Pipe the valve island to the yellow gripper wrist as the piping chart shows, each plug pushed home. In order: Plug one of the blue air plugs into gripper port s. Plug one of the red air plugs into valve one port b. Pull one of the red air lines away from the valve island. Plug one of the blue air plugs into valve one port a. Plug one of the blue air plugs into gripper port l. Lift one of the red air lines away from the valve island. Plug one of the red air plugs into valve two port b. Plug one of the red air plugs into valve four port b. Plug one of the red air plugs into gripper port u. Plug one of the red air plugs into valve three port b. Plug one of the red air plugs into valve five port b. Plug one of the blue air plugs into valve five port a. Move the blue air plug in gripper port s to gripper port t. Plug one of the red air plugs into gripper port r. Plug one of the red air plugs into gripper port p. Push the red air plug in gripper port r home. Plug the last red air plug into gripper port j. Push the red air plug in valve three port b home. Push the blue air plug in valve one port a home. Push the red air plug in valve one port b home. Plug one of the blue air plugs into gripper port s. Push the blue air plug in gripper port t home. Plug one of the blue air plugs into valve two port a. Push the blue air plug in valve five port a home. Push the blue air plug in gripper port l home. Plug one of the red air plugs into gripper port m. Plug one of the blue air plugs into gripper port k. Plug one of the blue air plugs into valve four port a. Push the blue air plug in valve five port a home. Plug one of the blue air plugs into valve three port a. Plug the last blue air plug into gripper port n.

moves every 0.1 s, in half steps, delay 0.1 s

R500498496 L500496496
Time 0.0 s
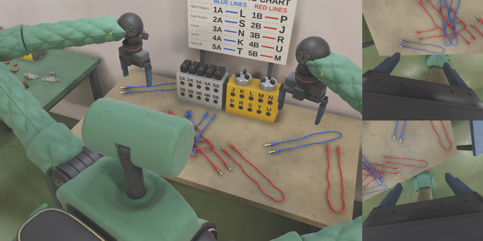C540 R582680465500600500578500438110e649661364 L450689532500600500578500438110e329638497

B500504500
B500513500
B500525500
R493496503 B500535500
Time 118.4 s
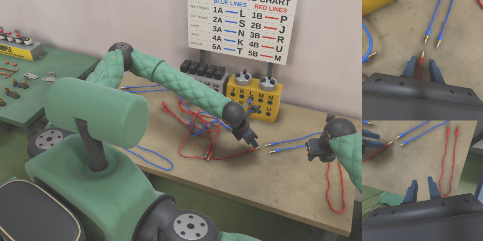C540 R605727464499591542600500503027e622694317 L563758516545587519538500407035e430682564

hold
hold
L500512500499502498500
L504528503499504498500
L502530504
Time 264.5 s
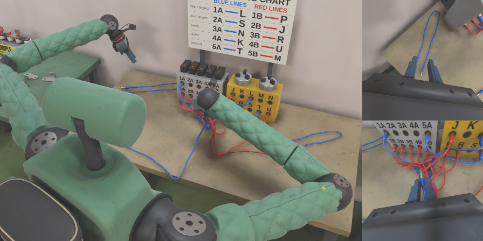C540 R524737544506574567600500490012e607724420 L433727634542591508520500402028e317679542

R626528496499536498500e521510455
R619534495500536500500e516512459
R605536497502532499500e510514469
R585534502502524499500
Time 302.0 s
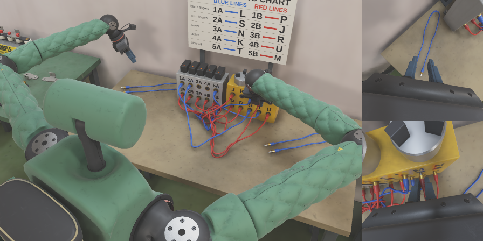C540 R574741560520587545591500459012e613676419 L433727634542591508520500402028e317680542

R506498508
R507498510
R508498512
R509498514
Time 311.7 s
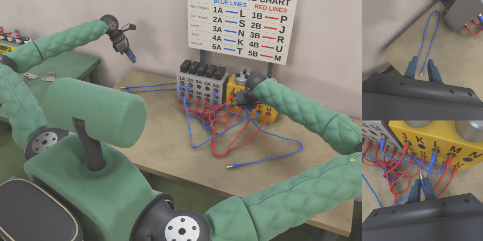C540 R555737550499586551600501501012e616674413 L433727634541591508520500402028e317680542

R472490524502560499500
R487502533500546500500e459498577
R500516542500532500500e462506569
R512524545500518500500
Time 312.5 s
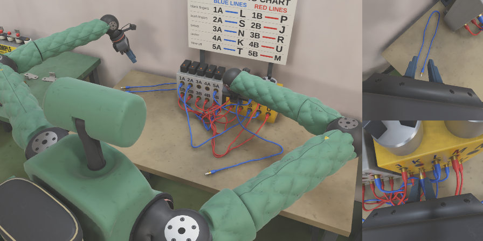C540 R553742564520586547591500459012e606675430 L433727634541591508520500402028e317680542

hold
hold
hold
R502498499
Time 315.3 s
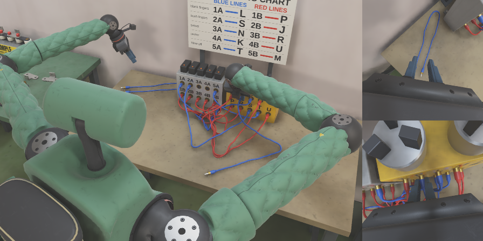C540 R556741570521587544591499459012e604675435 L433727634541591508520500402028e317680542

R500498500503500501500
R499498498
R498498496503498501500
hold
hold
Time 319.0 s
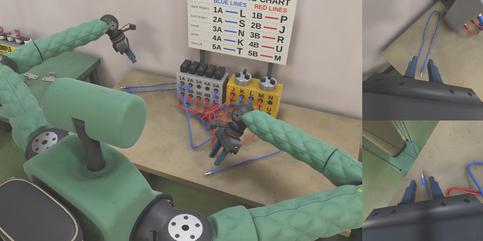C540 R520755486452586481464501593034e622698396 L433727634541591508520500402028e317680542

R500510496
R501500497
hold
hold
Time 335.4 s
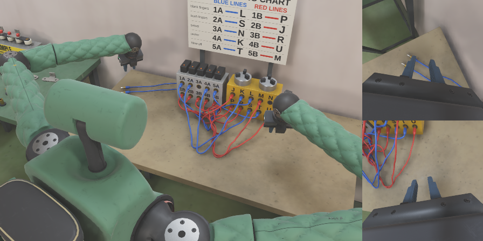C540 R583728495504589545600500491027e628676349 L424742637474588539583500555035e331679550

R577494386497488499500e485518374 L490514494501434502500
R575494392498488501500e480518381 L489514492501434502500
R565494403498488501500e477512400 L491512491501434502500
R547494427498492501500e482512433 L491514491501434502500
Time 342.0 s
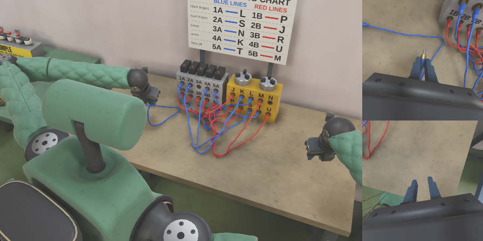C540 R604727465499591542600500503027e622680316 L464742568519587546592500461012e328679549

L628474519e634470565
L626474523e633472557
L617476523e628478546
L610480528e622486538
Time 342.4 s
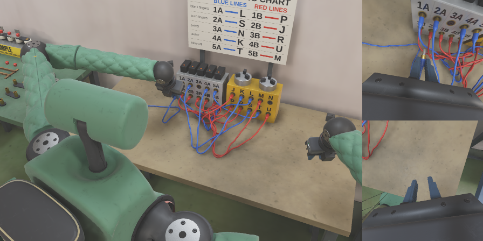C540 R604727465498591542600500503027e622680316 L490737573520587545592500460012e354673560

L587496534e594492526
L560510543
L535520546
L520522542
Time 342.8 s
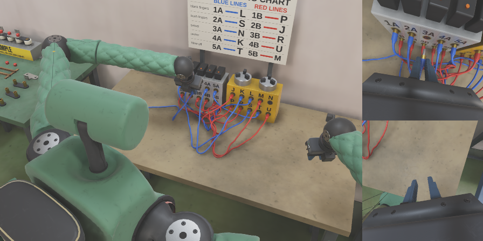C540 R605727465498591542600500503027e621680316 L505739582520587545592500460012e369673564

L507516525
L501506511
hold
hold
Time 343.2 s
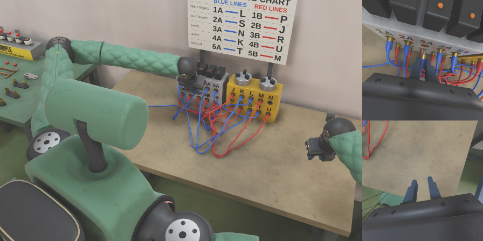C540 R604727465499590543600500503027e621680316 L507741585520587545592500460012e370674565

hold
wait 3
L496498500
hold
L496498502
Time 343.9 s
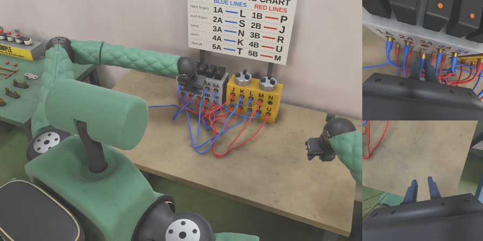C540 R604727465498590543600500503027e621680316 L506741585520587545592500460012e370674565

hold
hold
hold
L498498501
L498498505500502500500
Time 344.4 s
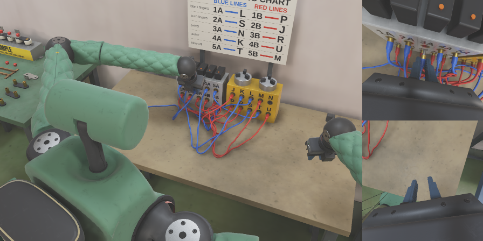C540 R604727465499590543600500503027e621680316 L506741586520587545592500460012e370674565

L500498509
L501496511
L502496510
L502498510
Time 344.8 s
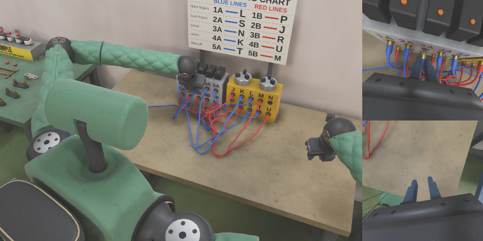C540 R604727465499590543600500503027e621680316 L507741588520587545591500459012e371674565

L502498510
L502498510500500500500
L503498512
L502498514e517500503
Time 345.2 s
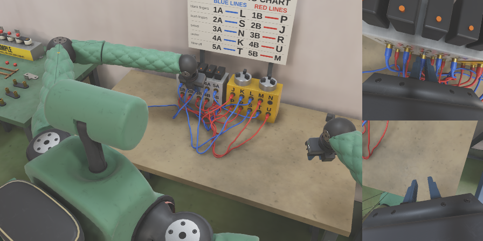C540 R604727464499590543600500503027e621680316 L508741590520587545591500459012e372674565

L502498514e519494502
L503498516e517502503
L504498514e517504503
L502498510e512504503
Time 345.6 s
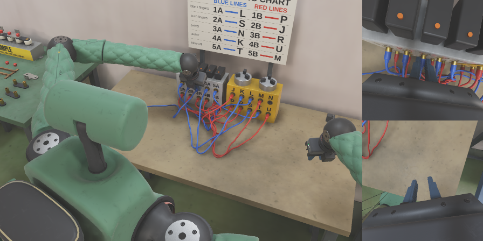C540 R604727464498590543600500503027e622680316 L509741591520588544591500459012e373673565

hold
hold
hold
L499498503
L496498497
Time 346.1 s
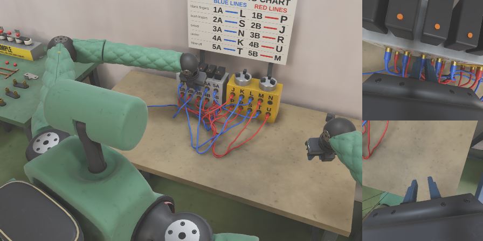C540 R604727464499590543600500503027e622680316 L509741591520588544591500459012e373673565

hold
L496496495
hold
hold
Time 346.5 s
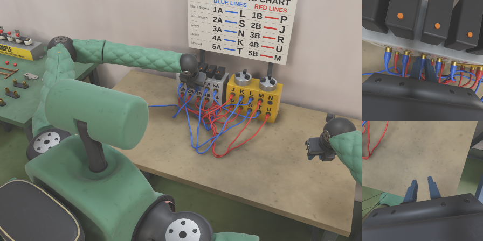C540 R605727465498591542600500503027e621680316 L509741591520587545591500459012e372674565

L496496497
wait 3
L496496497500500500515
hold
hold
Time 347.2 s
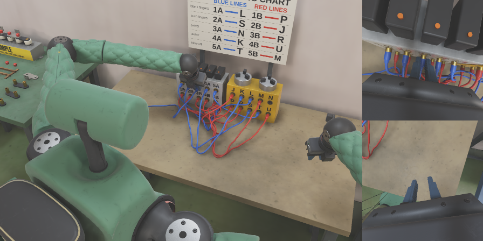C540 R604727465499590543600500503027e621680316 L509741591520587545591500459028e372674565

hold
L496490495
L491470485
L479454479500496500507
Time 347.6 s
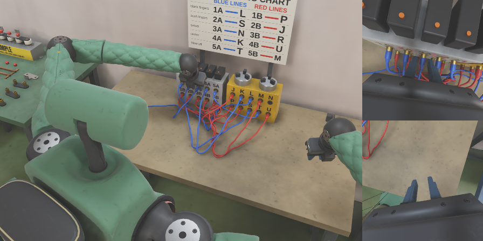C540 R604727465498591542600500503027e621680316 L508739589520587545591500459027e371673565

L463454482500490500500
L441470492500480500500
L417492511500466500500e458502491
L390512525500452500500e448504487
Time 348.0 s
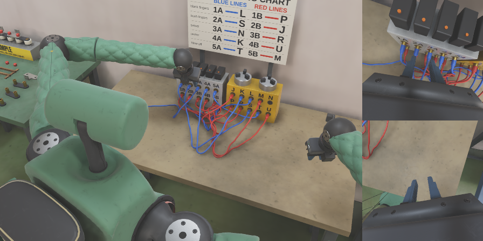C540 R604727464498590543600500503027e621680316 L496733588513587548596500473034e363671563

L375522535500444500500e442514485
L360526537498440501500e436520481
L358524536500438500500e433522479
L361524534500440500500e439524478
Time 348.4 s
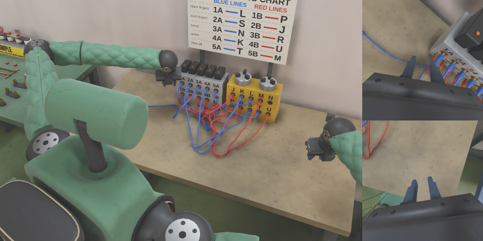C540 R604727465499590543600500503027e621680316 L469738595494587549599499514034e347674558

L361526534500438500500e445520477
L360526535501438502500
L365524533501440502500
L366524530498440501500
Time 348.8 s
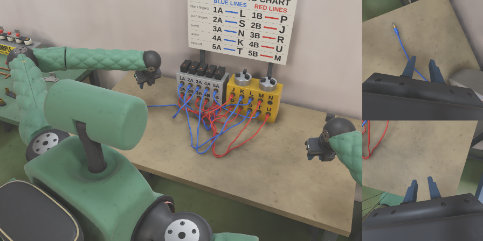C540 R604727465499591543600500503027e621680316 L437744603471587540580500559034e332679551

L368522529500440500500e455516475
L375526526501444502500e463510478
L401528520501456502500
L430534515500468500500
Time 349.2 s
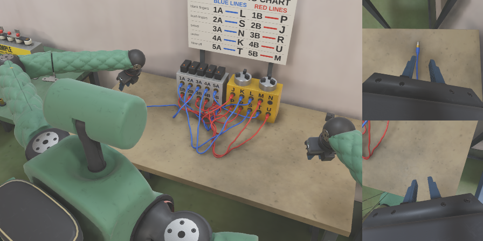C540 R604727465499591542600500503027e621680316 L414751608459587527554500584034e322682545

L463540506500482500500
L487538500
L499524498
hold
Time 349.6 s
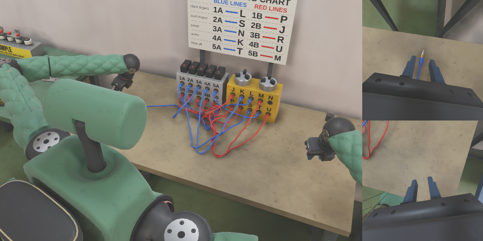C540 R604727465499591542600500503027e622680316 L410758609457587524549500587034e321685544

hold
L498496496
hold
hold
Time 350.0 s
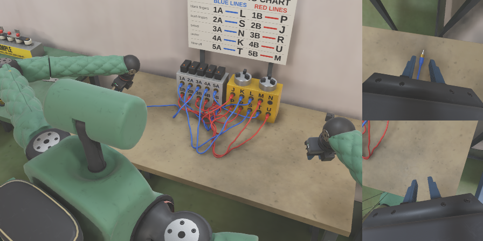C540 R604727465499591542600500503027e622680316 L410758609457587524549500587034e320685544

hold
hold
L503496496
L505496496
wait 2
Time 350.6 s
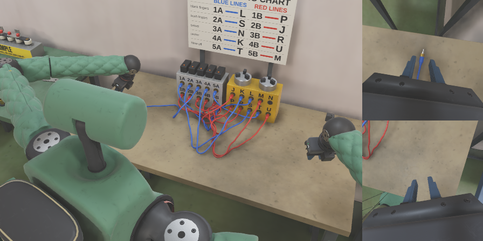C540 R604727465499591542600500503027e622680316 L411758609457587524550500587034e321685545

L499496498
hold
L497504499
L495520503
L493528503
L494524501
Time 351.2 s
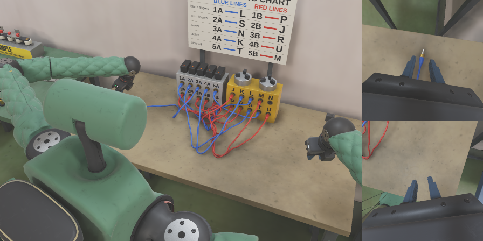C540 R604727465499591542600500503027e622680316 L410762610457587524549500587034e321686545

L497516499
L497514499
L499512498
L499512498
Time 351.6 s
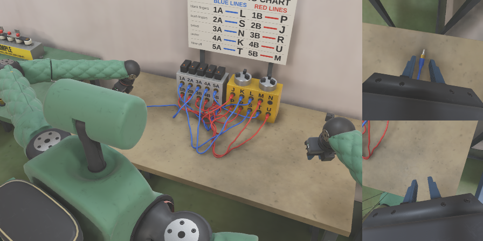C540 R604727465499591542600500503027e622680316 L410766610457587524549500587034e321686545

L499510498
L499506498
hold
hold
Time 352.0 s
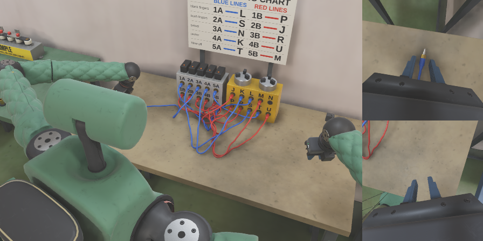C540 R604727465499591542600500503027e622680316 L410768610457587524550500587034e322687545

L499496498500500500466
hold
hold
hold
hold
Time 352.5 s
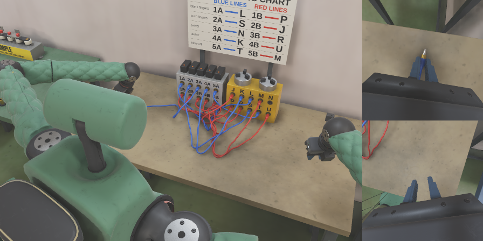C540 R604727465499591542600500503027e622680316 L410768610457587524550500587013e322687545

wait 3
L503470496e511490506
L510440493500502500500e509480505
L534420482500508500500
L561414469500514500500
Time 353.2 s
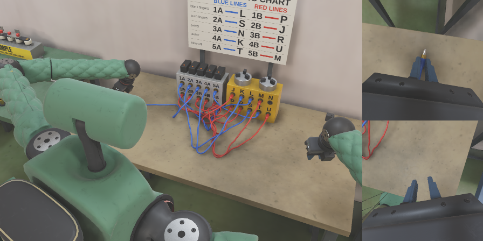C540 R604727465499591542600500503027e622680316 L411760609458587525551500586013e322684545

L589422463500520500500
L608434456500526500500
L615444453501528502500e575472542
L617450452500530500500e584472542
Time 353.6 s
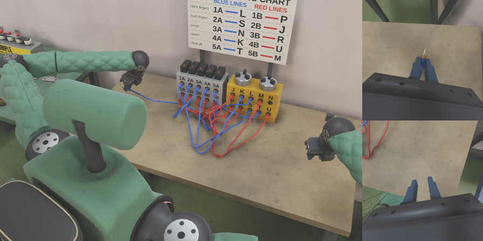C540 R604727465499591542600500503027e622680316 L430745601462587531564500577013e332680551

L618458451500530500500e590472542
L620470450500530500500e592480541
L626480448500532500500e603480540
L624488448500532500500e606484537
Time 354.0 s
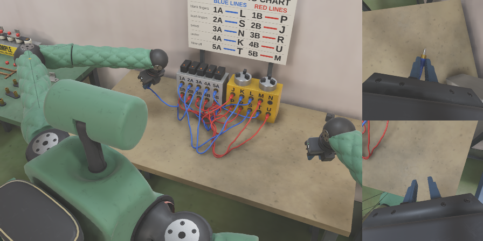C540 R604727465499591542600500503027e622680316 L456738592469587539579500561013e350674559

L626492448499532498500e613486533
L622496449499532498500e608492529
L622498449499532498500e613494524
L622498449499532498500e613494520
